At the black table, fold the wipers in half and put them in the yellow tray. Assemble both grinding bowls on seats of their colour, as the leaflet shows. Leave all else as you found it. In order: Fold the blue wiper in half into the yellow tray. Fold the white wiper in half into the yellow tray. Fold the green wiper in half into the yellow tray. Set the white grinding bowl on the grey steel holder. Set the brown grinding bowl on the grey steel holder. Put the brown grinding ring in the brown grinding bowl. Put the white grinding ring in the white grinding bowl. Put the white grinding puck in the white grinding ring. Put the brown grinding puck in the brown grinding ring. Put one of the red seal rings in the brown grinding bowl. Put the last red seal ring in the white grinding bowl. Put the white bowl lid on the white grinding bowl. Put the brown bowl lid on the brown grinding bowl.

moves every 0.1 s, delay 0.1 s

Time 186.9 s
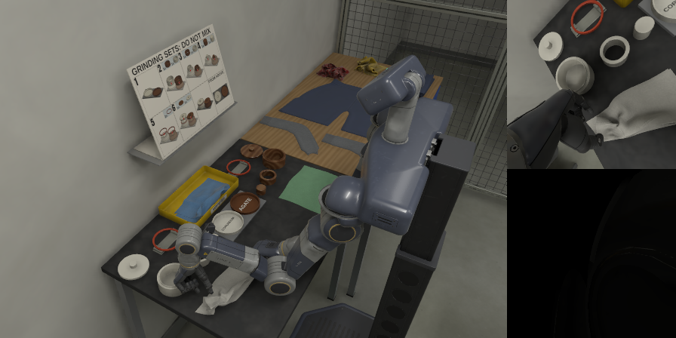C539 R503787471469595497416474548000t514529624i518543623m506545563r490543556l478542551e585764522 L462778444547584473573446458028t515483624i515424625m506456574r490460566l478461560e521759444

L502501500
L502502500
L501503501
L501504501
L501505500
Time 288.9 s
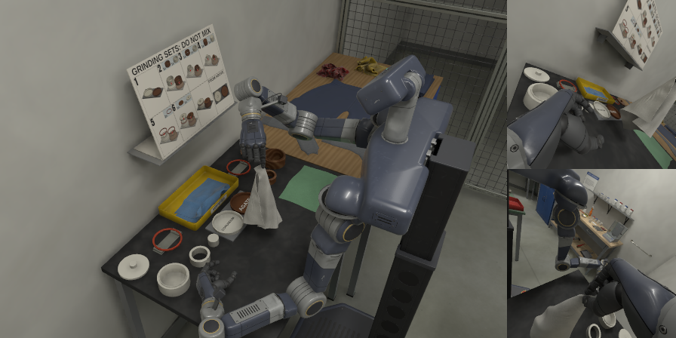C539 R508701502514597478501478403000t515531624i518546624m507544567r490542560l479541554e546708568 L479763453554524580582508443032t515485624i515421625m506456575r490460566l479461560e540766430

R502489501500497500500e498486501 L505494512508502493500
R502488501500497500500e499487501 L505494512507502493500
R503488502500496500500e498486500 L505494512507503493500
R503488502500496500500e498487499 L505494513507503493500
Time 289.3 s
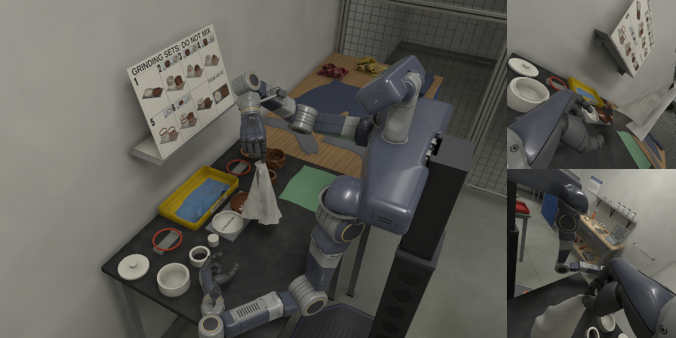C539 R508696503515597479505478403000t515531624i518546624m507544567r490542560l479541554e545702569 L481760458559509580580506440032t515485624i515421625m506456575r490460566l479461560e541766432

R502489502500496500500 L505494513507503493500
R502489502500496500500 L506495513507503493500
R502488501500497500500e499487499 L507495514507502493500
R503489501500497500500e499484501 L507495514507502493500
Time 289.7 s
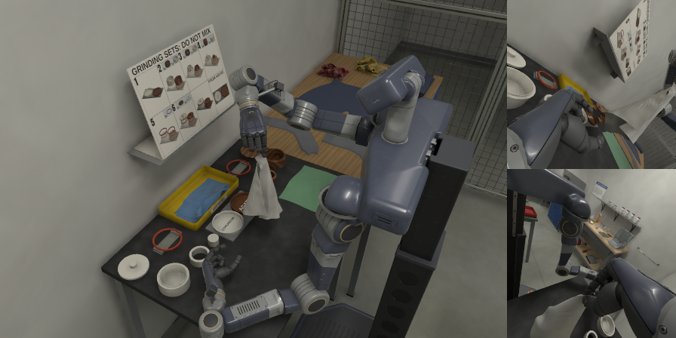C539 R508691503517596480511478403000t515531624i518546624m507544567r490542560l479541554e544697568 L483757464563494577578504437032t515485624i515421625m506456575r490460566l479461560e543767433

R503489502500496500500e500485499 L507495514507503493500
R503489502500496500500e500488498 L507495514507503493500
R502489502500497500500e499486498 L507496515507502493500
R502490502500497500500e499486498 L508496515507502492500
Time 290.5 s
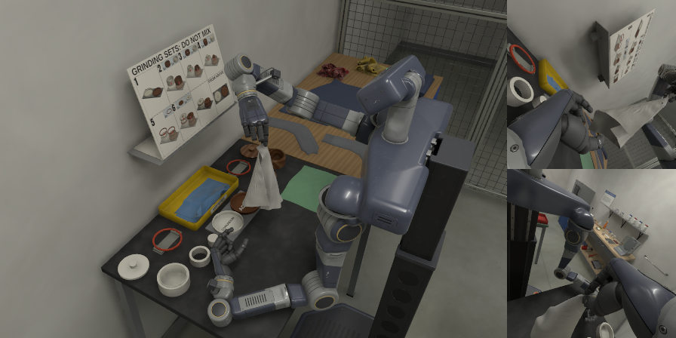C539 R509682505519596482522478405000t515531624i518546624m507544567r490542560l479541554e544685566 L489752477564463568573501432032t515485624i515421625m506456575r490460566l479461560e551768437

R503492501500497500500 L507497513505502494500
R502494501500498501500 L506498510504502495500
R502496501 L504498506502501497500
R502498501500499500500 L503499503501500499500
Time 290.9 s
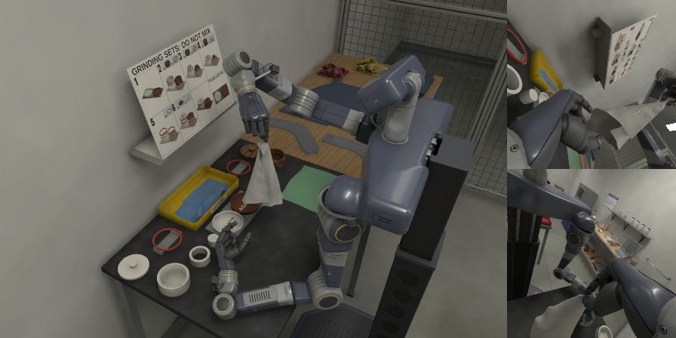C539 R509679505519597482525478406000t515531624i518546624m507544567r490542560l479541554e543683564 L491751481562454563571500429032t515485624i515421625m506456575r490460566l479461560e555768438

R502499500
L501499500500500500500
L501499500
hold
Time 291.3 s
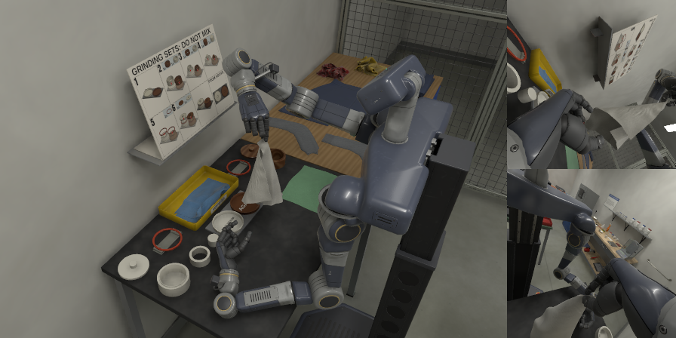C539 R509679505520596482526478406000t515531624i518546624m507544567r490542560l479541554e543682564 L491751482562453563571500430032t515485624i515421625m506456575r490460566l479461560e555769438

hold
hold
hold
hold
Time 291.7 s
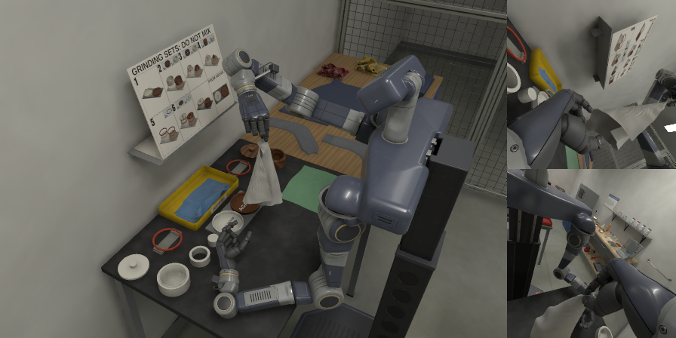C539 R509679505519596482526478406000t515531624i518546624m507544567r490542560l479541554e543682564 L491751482562453563571500430032t515485624i515421625m506456575r490460566l479461560e555769438

hold
hold
hold
hold
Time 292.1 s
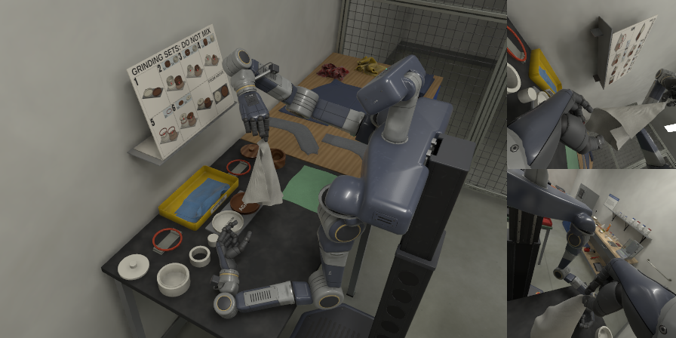C539 R509679505520596482526478406000t515531624i518546624m507544567r490542560l479541554e543682564 L491751482562453563571500430032t515485624i515421625m506456575r490460566l479461560e555769438

hold
L502499503500502500500t500498500i500502500
L503498505500504500500
L505496508500506500500t500493499i500506499m500500498r500500498l500500498
L506495510501508500500t500499500i500501500m500500499r500500499l501500500
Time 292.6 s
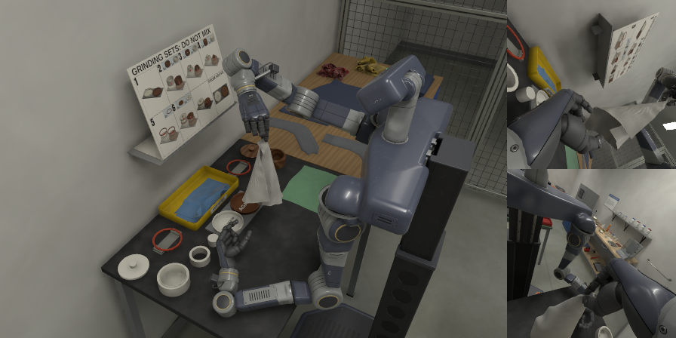C539 R509679505519596482526478406000t515531624i518546624m507544567r490542560l479541554e543682564 L492751483564453561569500427030t515484624i515422625m506456575r490460566l479461560e555768438

L506495511501509500500t500495500i500505500m500500499r500500499l500500499
L506495512500509499500t500500501i500501500m500500501r500500501l500500501
L507494512500509499500t500496500i500503500l501500500
L507494512501509499500t500501500i500499500l500500501
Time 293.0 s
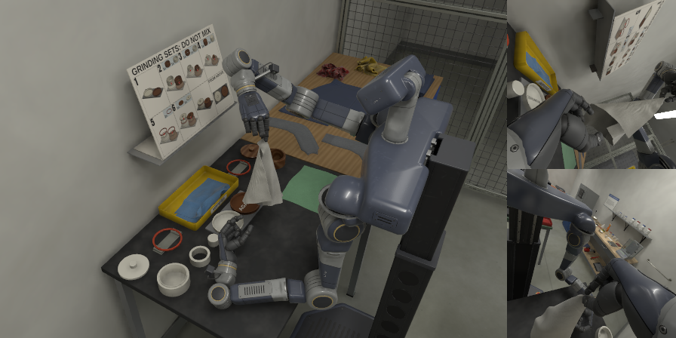C539 R509679505520596482526478406000t515531624i518546624m507544567r490542560l479541554e543682564 L494749487571452552559500419023t515480624i515427625m506456573r490460565l479461559e551768438

L507494511501508499500
L507493511500508499500
L507492510501508498500
L508493509501509498500
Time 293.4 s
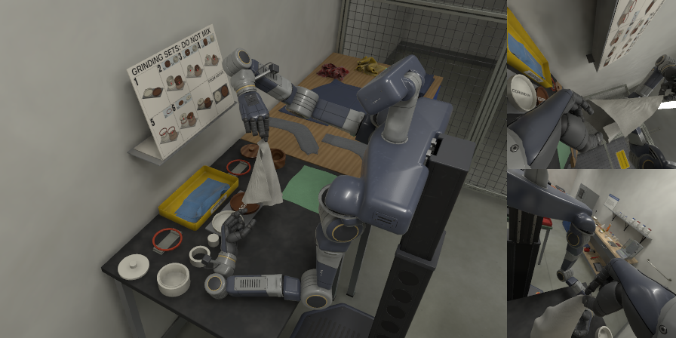C539 R509679505520596482526478406000t515531624i518546624m507544567r490542560l479541554e543682564 L497746492576450541548500412024t515481624i515426625m506456574r490460566l478461560e548768438

L510493508501509498500
L511492508501508497500
L512492506501506497500
L513492505501505497500
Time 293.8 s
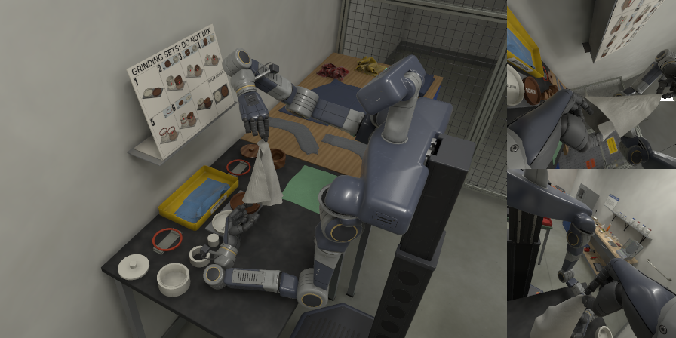C539 R509679505520596482526478406000t515531624i518546624m507544567r490542560l479541554e543682564 L501743495579446530536500407025t515481624i515426625m506456574r490460566l478461560e546768438

L513492505501503498500
L512492505501501498500
L512492505501500498500
L512493504501500498500
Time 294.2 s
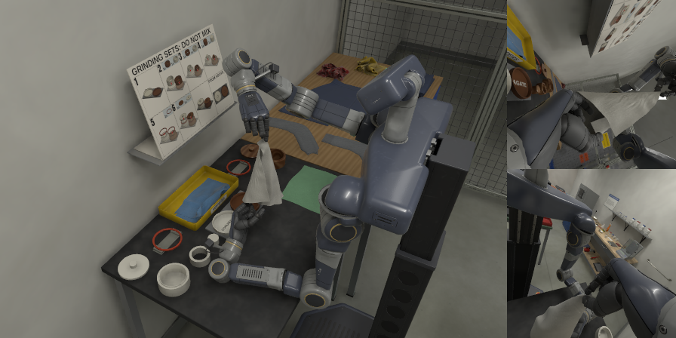C539 R509679505520596482526478406000t515531624i518546624m507544567r490542560l479541554e543682564 L506739497578443526531500405025t515481624i515426625m506456574r490460566l478461560e549768438

L511494503500500498500
L510494502500500498500
L508495502
L506497501
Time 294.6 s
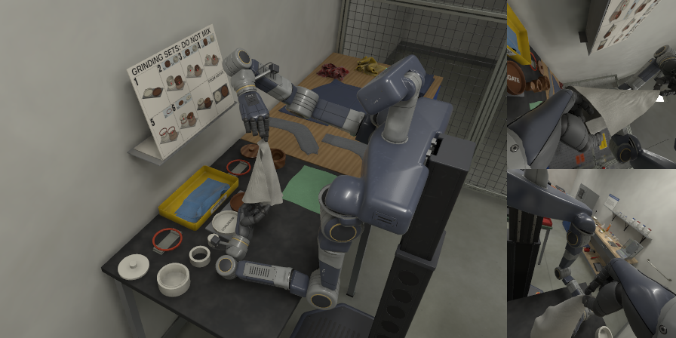C539 R509679505520596482526478406000t515531624i518546624m507544567r490542560l479541554e543682564 L510736499576440525531500405025t515481624i515426625m506456574r490460566l478461560e554768438

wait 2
L501499500
hold
L501499500501500499500t500496500i500503500
L503499499501499498500t500495500i500504500
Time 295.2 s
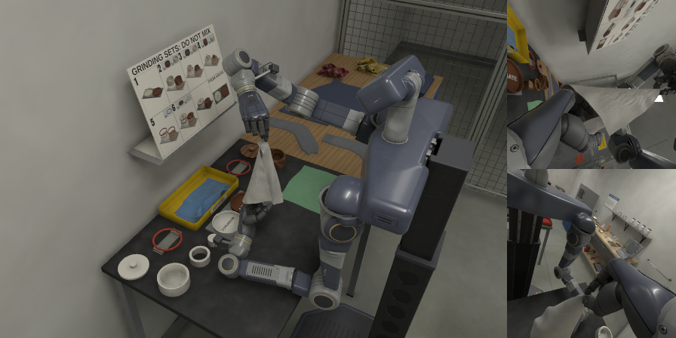C539 R509679505520596482526478406000t515531624i518546624m507544567r490542560l479541554e543682564 L511736499576440525531500405025t515481624i515426625m506456574r490460566l478461560e555769438

L505499499501499498500t500495500i500504500
L506498498501500497500t500496500i500504500
L506498498501500497500t500496500i500504500
L504499499501500498500t500496500i500504500
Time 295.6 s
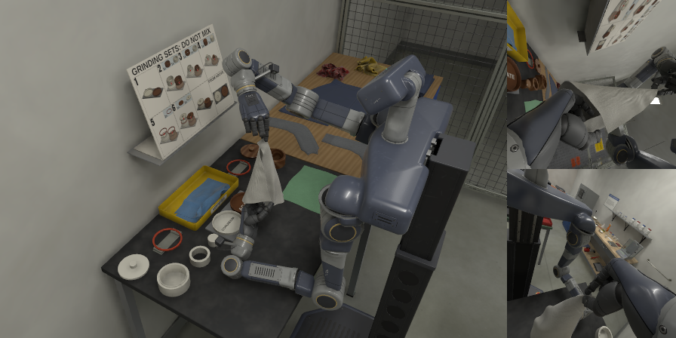C539 R509679505520596482526478406000t515531624i518546624m507544567r490542560l479541554e543682564 L513735499574437525532500405017t515475624i516430625m506456574r490460566l478461560e558769437

Lt500496500i500504500
Lt500496500i500504500
Lt500496500i500504500
Lt500496500i500504500
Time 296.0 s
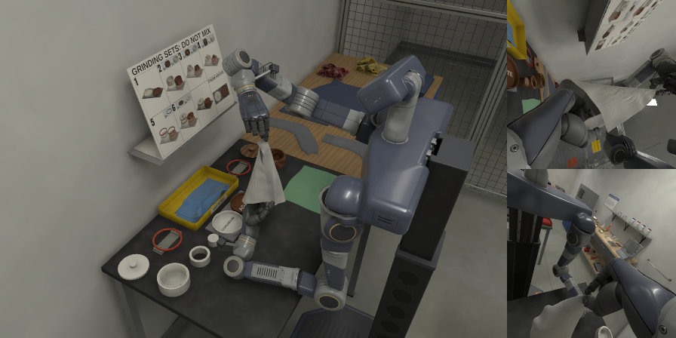C539 R509679505519596482526478406000t515531624i518546624m507544567r490542560l479541554e543682564 L513735498572435524532500405010t515470624i516435625m506456574r490460566l478461560e559768437

Lt500496500i500505500
Lt500496500i500505500
Lt499496500i500505500
Lt499496500i500505500
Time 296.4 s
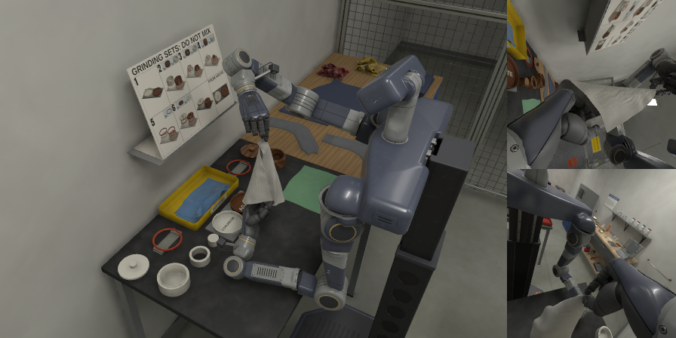C539 R509679505519596482526478406000t515531624i518546624m507544567r490542560l479541554e543682564 L513735498572435524532500405002t515465624i516441626m506456574r490460566l478461560e559768437

Lt500495500i501505500
Lt500495500i501505500
Lt500495500i501505499
Lt500493499i501507498
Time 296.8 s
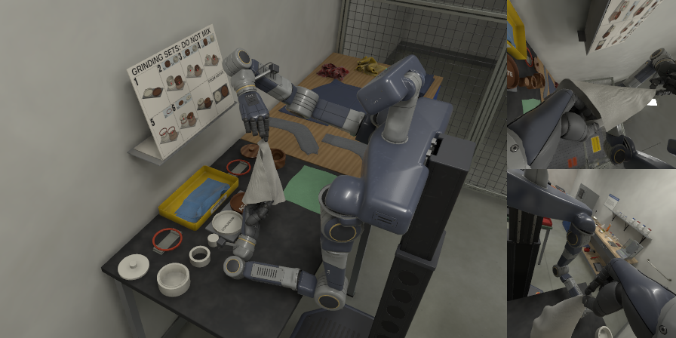C539 R509679505519596482526478406000t515531624i518546624m507544567r490542560l479541554e543682564 L513735498572435524532500405000t515461625i516446626m506456574r490460566l478461560e559768437

hold
Lt501496499i501505499
Lt501492497i501509497m500500498r500500498l501500498
Lt502487495i502514495m500500497r500500497
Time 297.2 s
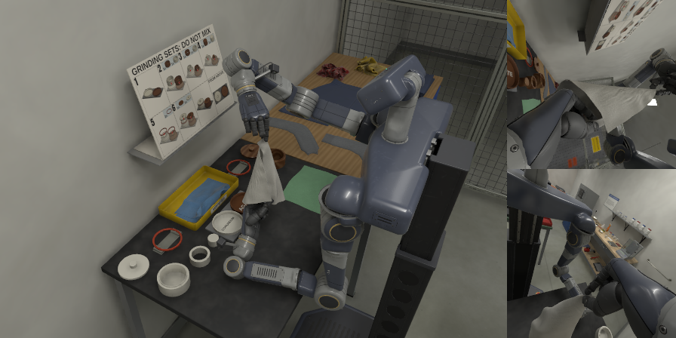C539 R509679505519596482526478406000t515531624i518546624m507544567r490542560l479541554e543682564 L513735498572435524532500405000t514460625i517446626m506456574r490460566l478461560e559768437

Lm500500497r500500497l501500497
Lm500500497r500500497
Lm500500497r500500497l501500497
Lm500500497r500500497
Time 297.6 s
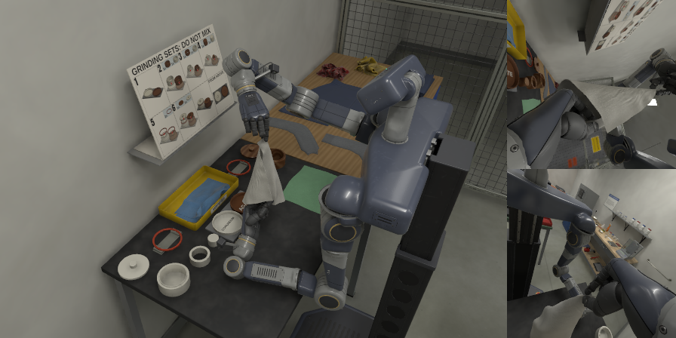C539 R509679505519596482526478406000t515531624i518546624m507544567r490542560l479541554e543682564 L513735498572435524532500405000t514460625i516447626m506456571r490460563l479461557e559768437

Lm500500497r500500497l500500498
Lm500500497r500500497l500500498
Lm500500497l500500498
Lm500500497r499499498l500499498
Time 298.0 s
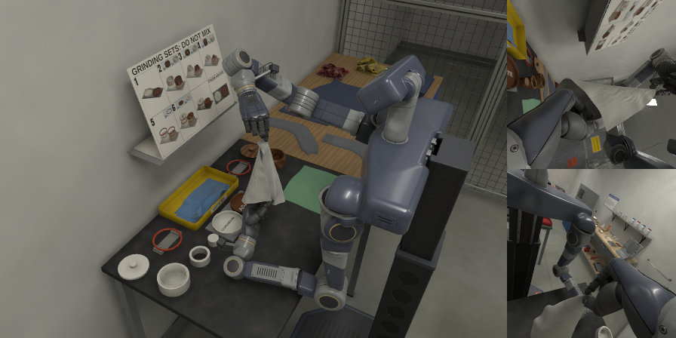C539 R509679505519596482526478406000t515531624i518546624m507544567r490542560l479541554e543682564 L513735498572435524532500405000t514460625i516447626m506456567r491460559l479461554e559768437

hold
Lm500499498l500499499
Lr500499499l500499499
hold
